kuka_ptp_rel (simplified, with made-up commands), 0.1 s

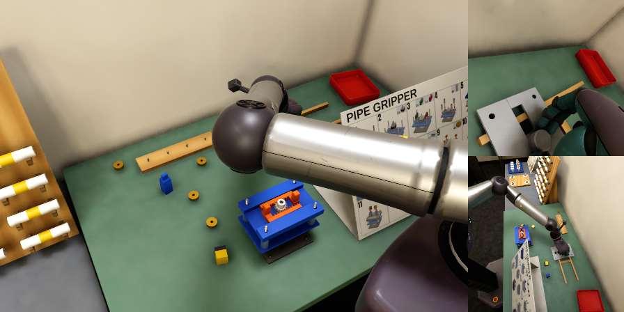R joints -27 96 -63 75 62 30 41, 629 -176 35, 0 0 -100, 34 -94 0, 32, tips 15 23 124, 24 71 125, 6 71 125, -10 40 67, -21 39 59. Torso joints 826. Camera 64 433 807, 53 -43 -73, -63 -78 0

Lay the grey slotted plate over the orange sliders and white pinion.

GRIP(31.1)
SET_thumb({thumb_x 0.0, thumb_y 2.3, thumb_z 0.0})
SET_index({index_x 0.5, index_y -1.6, index_z 0.0})
SET_middle({middle_x 0.0, middle_y -1.5, middle_z 0.5})
